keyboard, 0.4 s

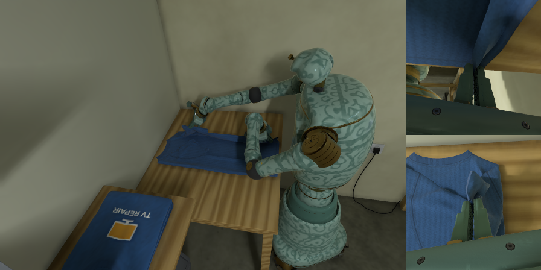R -184 911 1169, -59 79 18, 13 -13 98, 4. L 267 991 1073, 49 86 16, 12 -25 96, 4. Base. Camera 1042, -8 64 76, 99 12 0

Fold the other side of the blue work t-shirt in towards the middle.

R> a8 f18 s30 q4 l1 z2 L> a2 f5 s9 j2 z2
